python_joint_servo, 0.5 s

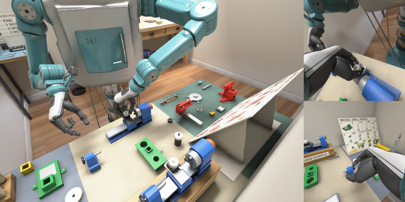R joints 2 20 -24 130 -1 -70 78, 439 -122 142, 32 56 -76, 87 -50 0, 20, tips 16 23 125, 15 72 125, 7 44 74. L joints 89 31 -121 109 91 -25 -28, 341 40 81, 0 0 -100, 13 99 0, 20, tips 15 -30 124, 24 -65 126, 6 -65 125. Torso joints 365. Base. Camera 833 23 503, -77 21 -61, 29 96 -3
right.servo_j([0.039, 0.342, -0.418, 2.269, -0.024, -1.215, 1.355])
right.gripper.move(0.020)
right.move_thumb(0.016, 0.023, 0.125)
right.move_index(0.015, 0.072, 0.125)
right.move_middle(0.007, 0.044, 0.074)
left.servo_j([1.550, 0.542, -2.106, 1.904, 1.585, -0.442, -0.482])
left.gripper.move(0.020)
left.move_thumb(0.015, -0.030, 0.124)
left.move_index(0.024, -0.065, 0.126)
left.move_middle(0.006, -0.065, 0.125)
torso.move(0.365)
base.move(0.000, 0.000, 0.000)

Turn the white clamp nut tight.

right.servo_j([0.039, 0.344, -0.417, 2.270, -0.021, -1.215, 1.355])
right.move_middle(0.006, 0.044, 0.073)
left.servo_j([1.259, 0.666, -1.831, 2.111, 0.677, -0.755, 0.596])
left.gripper.move(0.023)
left.move_thumb(0.015, -0.028, 0.124)
left.move_index(0.024, -0.067, 0.125)
left.move_middle(0.006, -0.067, 0.125)
